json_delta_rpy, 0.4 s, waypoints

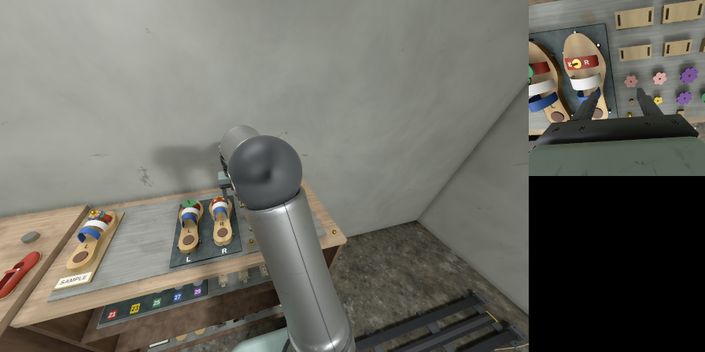R 543 115 127, 1 1 -100, -1 -100 -1, 71. Base. Camera 17 129 624, 77 -19 -60, -24 -97 0

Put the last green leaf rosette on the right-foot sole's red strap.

{"arm": {"position": {"x": -39.0, "y": -138.1, "z": -5.7}, "rotation": {"roll": -0.2, "pitch": 0.5, "yaw": -1.0}}}
